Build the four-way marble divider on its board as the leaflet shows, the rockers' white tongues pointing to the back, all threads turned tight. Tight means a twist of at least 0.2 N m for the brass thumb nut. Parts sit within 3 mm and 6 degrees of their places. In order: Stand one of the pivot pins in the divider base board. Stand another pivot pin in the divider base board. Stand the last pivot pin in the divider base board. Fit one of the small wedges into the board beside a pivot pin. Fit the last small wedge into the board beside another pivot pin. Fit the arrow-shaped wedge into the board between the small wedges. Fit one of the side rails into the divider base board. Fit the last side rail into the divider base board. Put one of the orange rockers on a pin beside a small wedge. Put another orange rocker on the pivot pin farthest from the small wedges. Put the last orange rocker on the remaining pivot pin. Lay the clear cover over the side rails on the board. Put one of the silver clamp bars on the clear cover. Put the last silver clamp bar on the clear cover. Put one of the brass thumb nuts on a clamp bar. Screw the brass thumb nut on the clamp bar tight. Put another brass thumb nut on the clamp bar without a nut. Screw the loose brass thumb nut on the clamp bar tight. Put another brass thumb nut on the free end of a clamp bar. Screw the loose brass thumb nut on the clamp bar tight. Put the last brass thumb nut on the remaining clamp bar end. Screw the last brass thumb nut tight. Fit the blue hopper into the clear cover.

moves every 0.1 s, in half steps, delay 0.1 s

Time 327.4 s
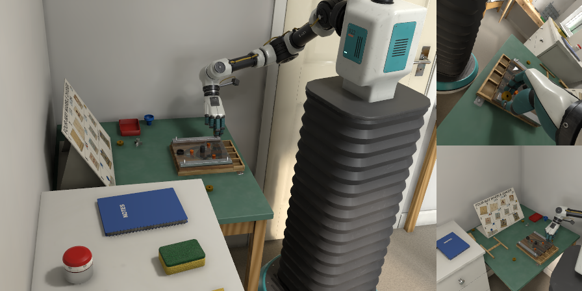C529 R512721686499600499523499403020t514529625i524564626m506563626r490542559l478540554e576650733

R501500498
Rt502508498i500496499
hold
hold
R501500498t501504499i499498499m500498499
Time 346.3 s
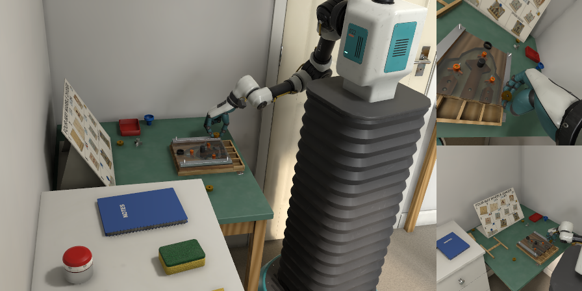C529 R512724686500600499401501515019t515530624i525563625m506564625r490541557l478541552e608668721

R498496499503628499500t502516496i498491498m500495498r500501499
R498498499503628499500t502517495i498491497r500501499
R498498499503630499500t502516495r500501499
R498496499503628499500t503514496i498492498
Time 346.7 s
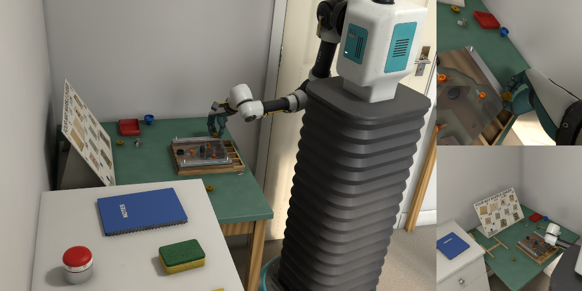C529 R512724686500600499448501586018t514530624i524563625m506563625r490542556l478542551e603679693

R500496500503616497500t503513496i498493498m501496499
R500496500503574497500
Rt503512497m500497499
Rt504511497i499493498
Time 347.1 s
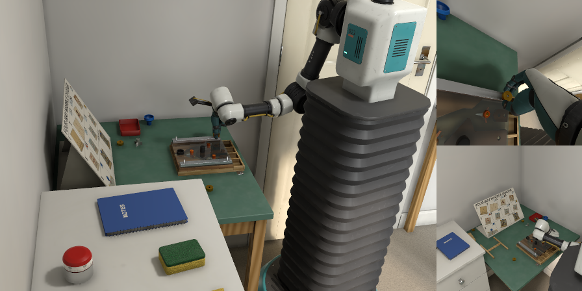C529 R511724686500600500511500599019t514530624i524563625m506564625r490543556l478542551e587679681

Ri499494498
Rt503507498i499496498m500499499
R500496500500494500500t501504499i499498499
R500496500500486500500t499500500i499500500m500501500
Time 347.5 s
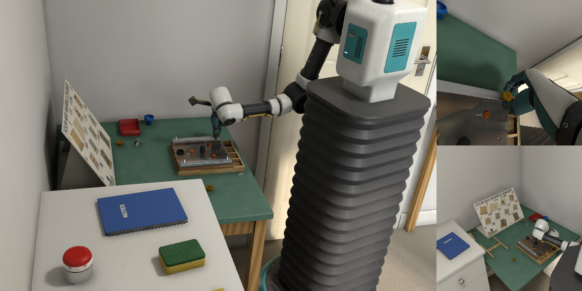C529 R512724686500600500511500599019t514529624i524563625m506564625r490543556l478542551e586679681

R500496500500454500500t500498500i500502500m500502500
R500498500500414500500t500497500i500503500m500503500
R504498499500384500500
R504498499500372500500
